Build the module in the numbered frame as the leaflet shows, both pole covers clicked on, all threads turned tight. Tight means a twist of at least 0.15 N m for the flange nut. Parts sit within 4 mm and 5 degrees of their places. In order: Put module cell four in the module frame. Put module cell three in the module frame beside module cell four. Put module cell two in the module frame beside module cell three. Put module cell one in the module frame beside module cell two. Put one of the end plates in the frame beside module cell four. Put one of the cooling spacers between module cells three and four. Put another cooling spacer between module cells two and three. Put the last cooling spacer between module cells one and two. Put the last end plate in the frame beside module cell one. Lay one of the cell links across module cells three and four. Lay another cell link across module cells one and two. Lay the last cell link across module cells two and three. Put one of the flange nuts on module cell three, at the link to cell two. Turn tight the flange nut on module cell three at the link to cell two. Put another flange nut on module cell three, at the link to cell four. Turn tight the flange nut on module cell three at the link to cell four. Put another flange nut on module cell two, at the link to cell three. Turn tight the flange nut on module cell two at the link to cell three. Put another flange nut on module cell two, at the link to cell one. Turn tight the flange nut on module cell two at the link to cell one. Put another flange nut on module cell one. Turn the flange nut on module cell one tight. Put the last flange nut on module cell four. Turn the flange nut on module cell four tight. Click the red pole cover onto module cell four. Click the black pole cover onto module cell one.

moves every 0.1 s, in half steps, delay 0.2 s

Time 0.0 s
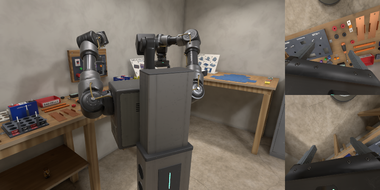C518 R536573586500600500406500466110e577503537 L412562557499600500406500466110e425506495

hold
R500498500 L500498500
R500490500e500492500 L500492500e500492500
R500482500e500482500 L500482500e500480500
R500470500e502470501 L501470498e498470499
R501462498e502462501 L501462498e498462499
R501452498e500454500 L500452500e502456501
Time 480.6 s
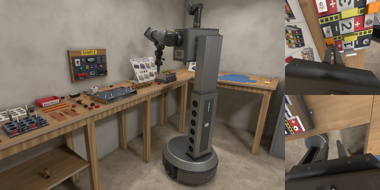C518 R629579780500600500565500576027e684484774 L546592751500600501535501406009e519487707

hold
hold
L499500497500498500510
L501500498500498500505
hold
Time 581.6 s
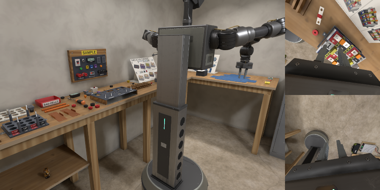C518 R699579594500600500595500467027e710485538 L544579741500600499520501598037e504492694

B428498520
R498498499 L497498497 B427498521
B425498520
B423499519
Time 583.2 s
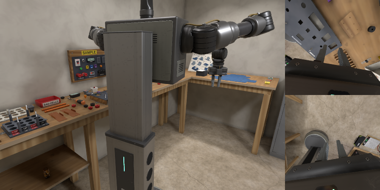C518 R617579527500600500599500489027e641485476 L434579636500600500498500600037e406492582

B460499510
B466499508
B472499507
B478499505
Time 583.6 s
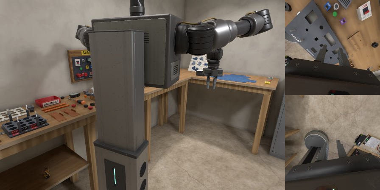C518 R606579515500600500600500493027e633485466 L418579617500600500494500600037e393492563

B485500503
B492500501
B498500504
B500500515
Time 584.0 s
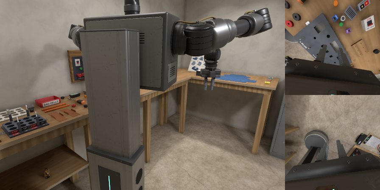C518 R601578509500600500600500494027e629485461 L412578609500600500493500600037e389492556

B501500530
R495498502 L494502498 B500500546
L489500496 B500500558
R493496501 B500500567
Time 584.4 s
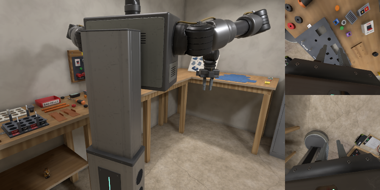C518 R598579516500600500600500500027e627485472 L404579606500600499488501599037e380492549

B500500573
L500500500 B500500576
B500500575
B500500572
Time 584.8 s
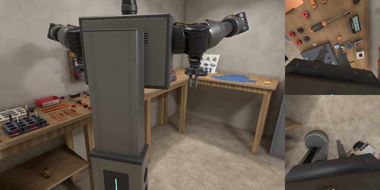C518 R577579537500600500598500519027e614485500 L369579586500600499468501595037e357492526

B500500565
B500500555
L504498501 B500500541
R504502500 B500500527
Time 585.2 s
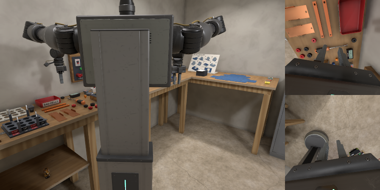C518 R554579553500600500592500538027e598485524 L340579561501600500450501587037e341492500

L507498503
R507502499 L506498502
hold
hold
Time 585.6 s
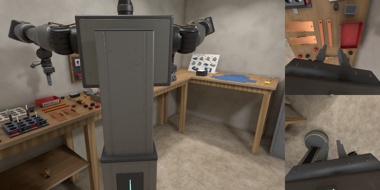C518 R546579558500600500590500544027e594485529 L332579552501600500445500583037e338492494

L500500500
hold
hold
hold
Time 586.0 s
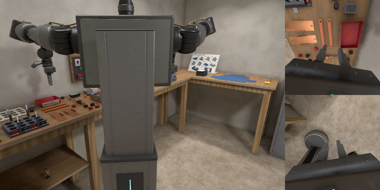C518 R546579557500600500590500544027e594485529 L333579552500600500445501583037e338492494

hold
L484514485
L463532468
L437552447500498500500
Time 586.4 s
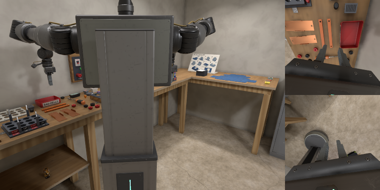C518 R546579557500600500590500544027e594485529 L332579552500600500445500584037e338492494

L422564437
L415572427
L415574427502498501500
L420574431
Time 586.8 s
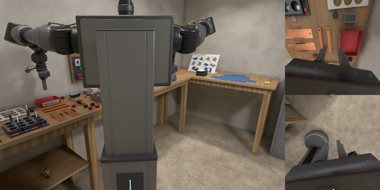C518 R546579557500600500590500544027e594485529 L319591540501600499444501583037e332499486

L429576439
L457570463
L480562481
L497538497
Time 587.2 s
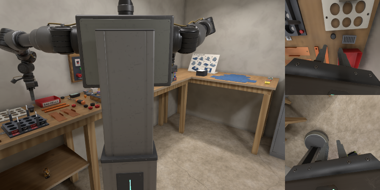C518 R546579557500600500590500544027e594485529 L305605529500600500443500582037e329506480

hold
hold
L502498501
hold
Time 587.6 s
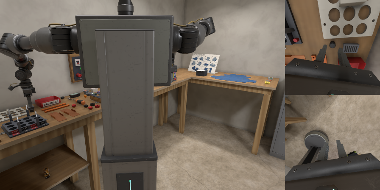C518 R546579558500600500590500544027e594485529 L305610528500600500444500583037e330509481

hold
hold
hold
L500520500
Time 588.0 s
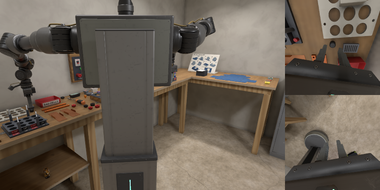C518 R546579557500600500590500544027e594485529 L305610528500600500444500583037e330509481

L498540499
L498554499e514530523
L498548499
L500530500
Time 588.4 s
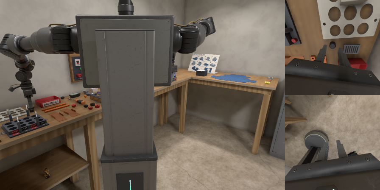C518 R546579557500600500590500544027e594485529 L305616528500600500444500583037e331513483

hold
hold
L501498498499500502463
hold
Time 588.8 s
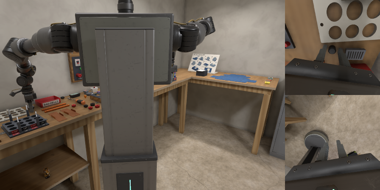C518 R546579557500600500590500544027e594484529 L305620529500600500444500583037e333515485

L500500500
hold
hold
hold
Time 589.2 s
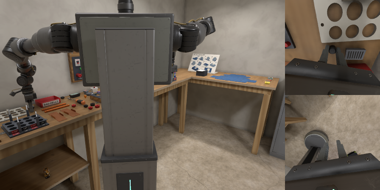C518 R546579557500600500590500544027e594484529 L305620528499600500443500582023e333515485

L500476500
L502450501
L508418501
L522404500501502498500
L552406499501504498500
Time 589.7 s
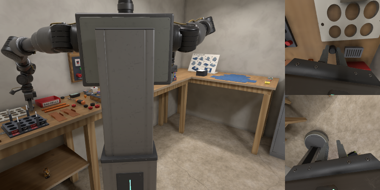C518 R546579558500600500590500544027e594484529 L305614529499600500444500583023e330510482

L584424501498504499500
L607452506498506499500e492468482
L618474517498506499500
L622488529498508499500
